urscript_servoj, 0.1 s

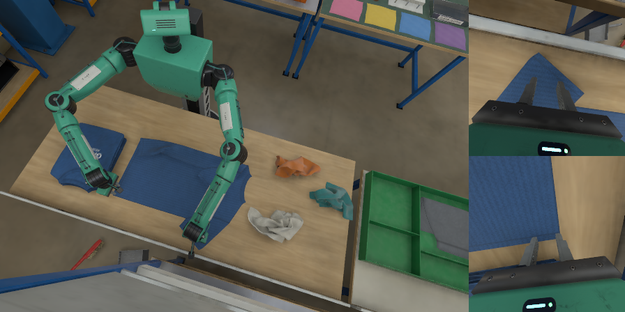R joints 89 24 -104 74 93 -75 -40, 698 -134 851, 0 0 -100, 100 -1 0, 34. L joints 93 27 -118 44 111 -69 14, 808 351 861, 8 0 -100, 1 -100 0, 39. Torso joints 601. Base. Camera 846 459 2123, -38 -4 -93, -28 96 8
servoj([1.5605, 0.4199, -1.8199, 1.2909, 1.6285, -1.3160, -0.6978]) # right
rq_move(175) # right
servoj([1.6217, 0.4667, -2.0662, 0.7642, 1.9374, -1.2061, 0.2409]) # left
rq_move(165) # left
set_torso([0.601])
set_base([0.000, 0.000, 0.0000])

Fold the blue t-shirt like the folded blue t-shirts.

servoj([1.5827, 0.4153, -1.8506, 1.2898, 1.6553, -1.3013, -0.7008]) # right
servoj([1.6231, 0.4677, -2.0635, 0.7593, 1.9375, -1.2113, 0.2356]) # left
set_torso([0.590])
